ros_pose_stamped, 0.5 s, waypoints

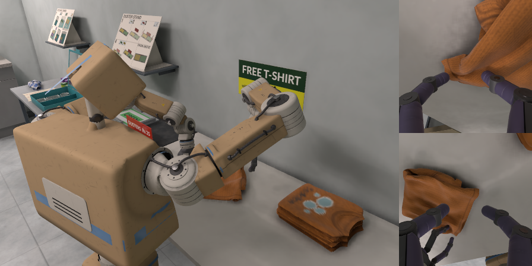R 460 -240 972, 10 20 -98, -78 -60 -20, 46, tips 0 -31 146, 0 31 146. L 396 -20 843, -20 -26 -95, 79 -62 0, 45, tips 0 31 146, 0 -31 147. Base. Camera -428 -670 1579, 72 53 -44, 57 -82 -5
right_pose: {position: {x: 0.4598, y: -0.2399, z: 0.9724}, orientation: {x: -0.894, y: 0.433, z: 0.000, w: 0.110}}
right_gripper: {position: 0.0455}
right_thumb: {thumb_x: 0.0000, thumb_y: -0.0312, thumb_z: 0.1459}
right_index: {index_x: 0.0000, index_y: 0.0310, index_z: 0.1463}
left_pose: {position: {x: 0.3956, y: -0.0202, z: 0.8426}, orientation: {x: 0.887, y: 0.430, z: -0.148, w: 0.072}}
left_gripper: {position: 0.0452}
left_thumb: {thumb_x: 0.0000, thumb_y: 0.0310, thumb_z: 0.1462}
left_index: {index_x: 0.0000, index_y: -0.0308, index_z: 0.1465}
base: {forward: 0.0000, left: 0.0000, turn_left: 0.000}

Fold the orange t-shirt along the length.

right_gripper: {position: 0.0451}
right_thumb: {thumb_x: 0.0000, thumb_y: -0.0310, thumb_z: 0.1458}
right_index: {index_x: 0.0000, index_y: 0.0307, index_z: 0.1462}
left_pose: {position: {x: 0.3958, y: -0.0207, z: 0.8195}, orientation: {x: 0.888, y: 0.430, z: -0.147, w: 0.073}}
left_gripper: {position: 0.0447}
left_thumb: {thumb_x: 0.0000, thumb_y: 0.0308, thumb_z: 0.1462}
left_index: {index_x: 0.0000, index_y: -0.0305, index_z: 0.1465}
base: {forward: 0.0001, left: 0.0000, turn_left: 0.001}
